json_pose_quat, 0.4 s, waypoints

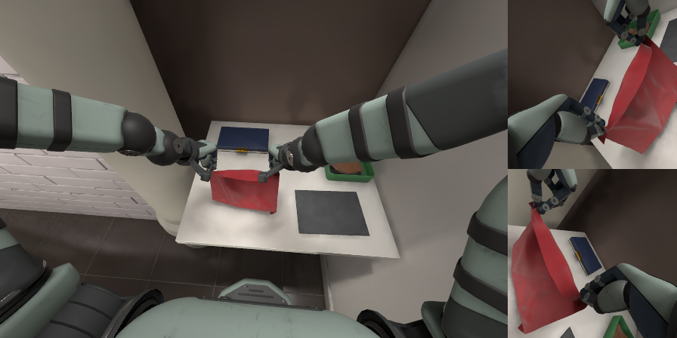R 457 -28 212, 0 0 -100, 94 33 0, 0, tips 14 35 104, 20 40 105, 5 37 104, -8 36 47. L 452 158 213, 0 0 -100, -95 32 0, 0, tips 12 -33 105, 21 -40 105, 5 -38 104, -8 -36 47. Base. Head 5 54. Camera 126 7 671, 58 5 -81, 8 -100 0
{"right": {"position": [0.457, -0.028, 0.212], "rotation": [0.003, -0.579, -0.815, -0.001], "gripper": 0.000, "thumb": [0.014, 0.035, 0.104], "index": [0.020, 0.040, 0.105], "middle": [0.005, 0.037, 0.104], "ring": [-0.008, 0.036, 0.047]}, "left": {"position": [0.452, 0.158, 0.213], "rotation": [0.000, -0.581, 0.814, -0.002], "gripper": 0.000, "thumb": [0.012, -0.033, 0.105], "index": [0.021, -0.040, 0.105], "middle": [0.005, -0.038, 0.104], "ring": [-0.008, -0.036, 0.047]}, "base": [0.000, 0.000, 0.000], "head": [0.080, 0.949]}

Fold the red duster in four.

{"right": {"position": [0.489, -0.029, 0.208], "rotation": [0.003, -0.580, -0.815, -0.001], "thumb": [0.017, 0.064, 0.087], "index": [0.015, 0.025, 0.097], "middle": [0.003, 0.024, 0.095], "ring": [-0.008, 0.035, 0.048]}, "left": {"position": [0.484, 0.157, 0.208], "rotation": [-0.001, -0.577, 0.817, -0.001], "thumb": [0.017, -0.066, 0.086], "index": [0.013, -0.024, 0.096], "middle": [0.003, -0.026, 0.096]}, "head": [0.073, 0.949]}
